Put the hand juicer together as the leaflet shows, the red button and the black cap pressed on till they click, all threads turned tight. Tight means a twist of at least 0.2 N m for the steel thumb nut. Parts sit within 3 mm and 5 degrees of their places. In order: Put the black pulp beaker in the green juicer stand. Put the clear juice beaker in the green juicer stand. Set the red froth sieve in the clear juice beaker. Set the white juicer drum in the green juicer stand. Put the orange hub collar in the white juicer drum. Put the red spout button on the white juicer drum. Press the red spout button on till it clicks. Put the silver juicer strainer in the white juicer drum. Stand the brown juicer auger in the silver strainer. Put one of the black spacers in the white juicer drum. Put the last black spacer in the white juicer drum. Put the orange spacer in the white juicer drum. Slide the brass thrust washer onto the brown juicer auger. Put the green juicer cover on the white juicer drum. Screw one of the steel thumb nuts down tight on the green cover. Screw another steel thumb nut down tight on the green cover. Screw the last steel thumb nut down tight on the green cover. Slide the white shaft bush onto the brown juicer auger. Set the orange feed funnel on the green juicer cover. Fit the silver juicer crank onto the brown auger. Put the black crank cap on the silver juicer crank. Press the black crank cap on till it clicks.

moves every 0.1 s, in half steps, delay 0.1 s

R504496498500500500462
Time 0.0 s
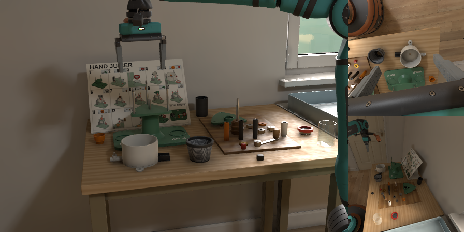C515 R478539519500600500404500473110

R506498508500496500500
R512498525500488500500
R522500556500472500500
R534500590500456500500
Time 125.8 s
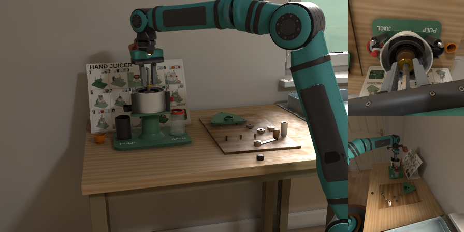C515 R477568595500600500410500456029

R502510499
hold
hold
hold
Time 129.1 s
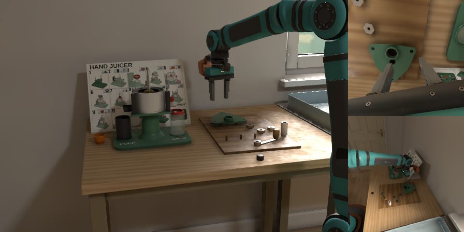C515 R549592623500600500410500456054

R555576518500502500500
R528552509
R512528503
hold
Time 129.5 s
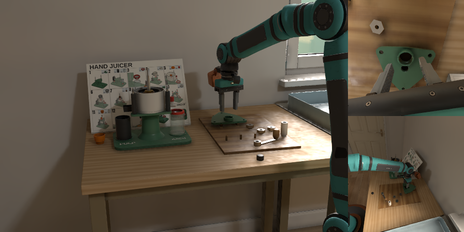C515 R556602626500600500410500457054

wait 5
R499498498
hold
hold
hold
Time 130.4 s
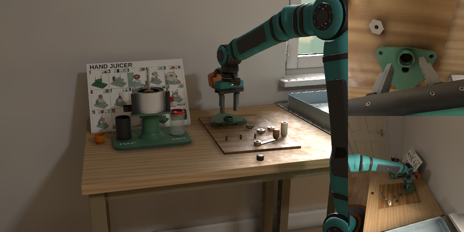C515 R556603626500600500410500457054

R499508498
R499520498
R499536498500498500500
R500544500
R502542499
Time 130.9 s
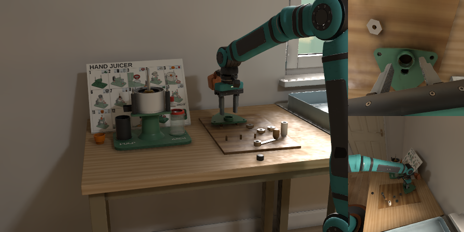C515 R556606626500600500410500457054

R502532499
hold
R501506497
hold
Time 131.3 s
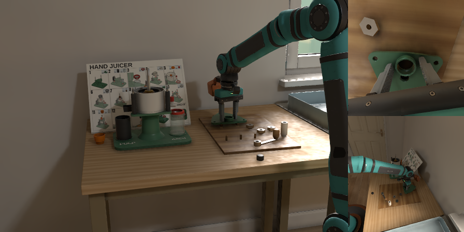C515 R556612626500600500410500456054

hold
R502500499500500500474
hold
R502500499
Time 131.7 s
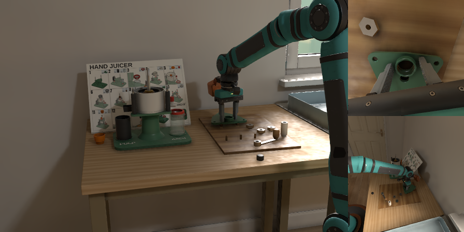C515 R556612626500600500410500456041

hold
R500490500
R500474500
R490446494
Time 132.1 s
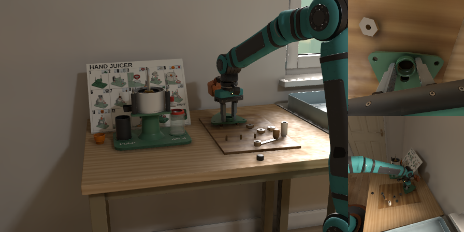C515 R556612626500600500410500457040

R475412485
R457386474
R437378466
R423380459
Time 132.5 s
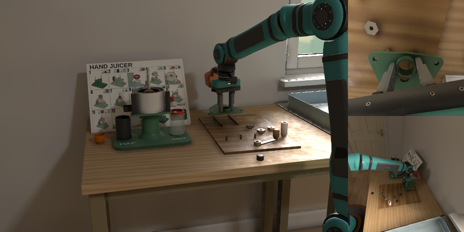C515 R552599624500600500410500457040

R414382454501498502500
R411384452
R410386450501498502500
R407390449
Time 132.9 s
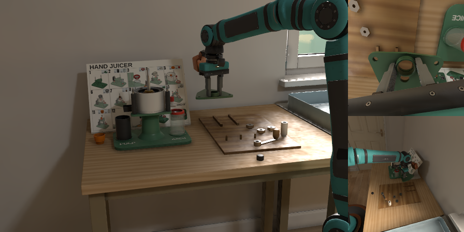C515 R538581617500600500410500456040

R405392450500498500500
R403394449
R402396447500498500500
R399400446
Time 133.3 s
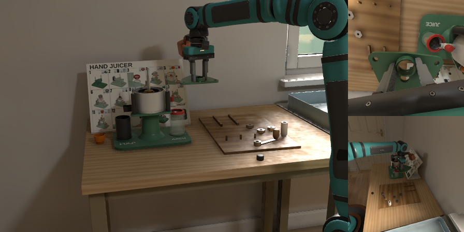C515 R521562608501600500411500455040

R398402444
R393408442501498502500
R390412441
R387420438
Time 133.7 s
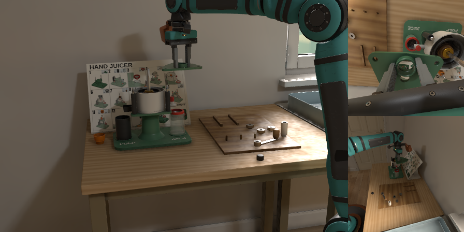C515 R504548599500600500411501454040

R386426437500498500500
R389448438
R396478443
R417508455499498503500
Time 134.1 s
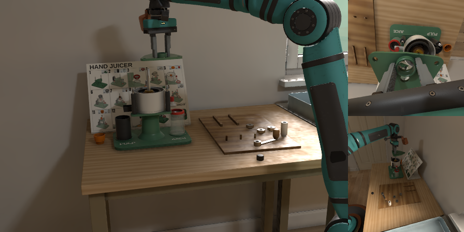C515 R488539591501600500412501453040

R448530469
R474532483
R492522493
hold
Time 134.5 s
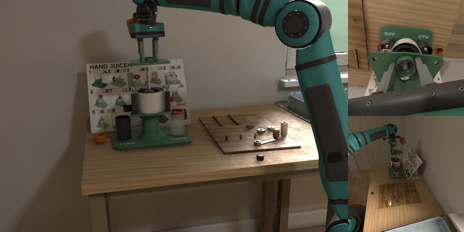C515 R479544586500600500412500453040

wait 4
R504496498502500499500
hold
R504494500
R504494500
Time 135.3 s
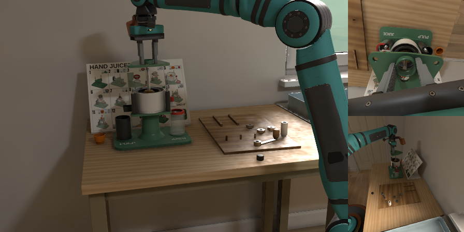C515 R478545586500600500412500453040

hold
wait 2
R504510498
R504528498
R504552498
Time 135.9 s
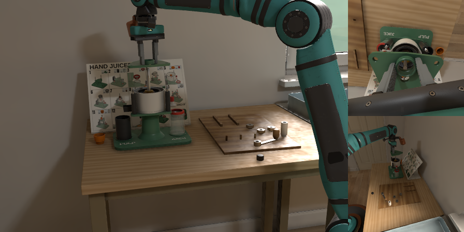C515 R479546586500600500412500453040

R502568499
R501576497
R501574497
R504556498
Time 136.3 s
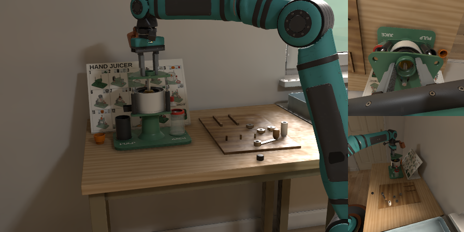C515 R478557586500600500412500453040

R504538498
R504528498
R501528497
R499528498
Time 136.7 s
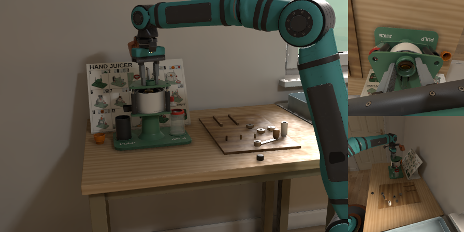C515 R479564586500600500412500453040

R499524498
R502514499
R502506499
hold
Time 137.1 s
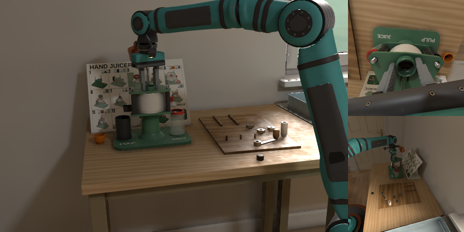C515 R478568586500600500412500453040

hold
R502498499500500500510
hold
hold
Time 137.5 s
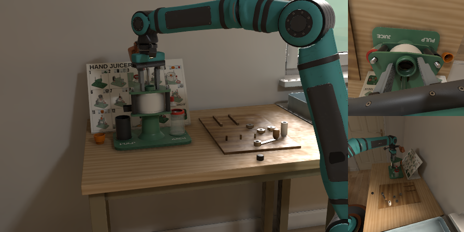C515 R478568586500600500412500453049

hold
R502496499
R502484499
R504466498
R517440499500496500500
R537426503500490500492
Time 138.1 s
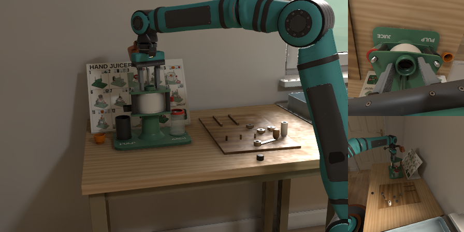C515 R478567586500600500412500453050

R570442509500482500500
R602470514500472500500
R625500516500466500500
R635516518500462500500
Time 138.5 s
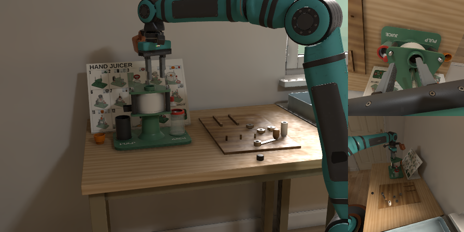C515 R487558587500600500416500446042

R639526518500460500500
R640532520500460500500
R639536518500460500500
R639538518500462500500
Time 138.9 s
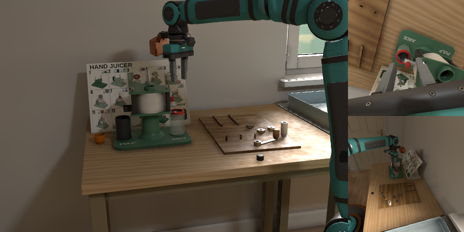C515 R508562590500600500430500429042

R637540517502462499500
R637544517502462499500
R637548517502462499500
R635550518500462500500
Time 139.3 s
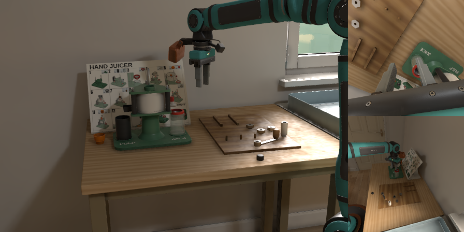C515 R529569593500600500446500416042

R635552518500464500500
R632556517500464500500
R632558517502464499500
R629562516502464499500
